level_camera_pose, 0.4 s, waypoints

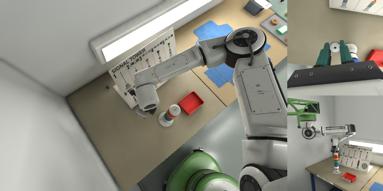R 26 716 167, 0 100 1, 53 -1 85, 27. Base. Camera 860, 2 94 33, 100 -2 0
R507679292500600501553499585027 B500500500

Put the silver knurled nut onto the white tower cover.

R527645287500600500583500556017
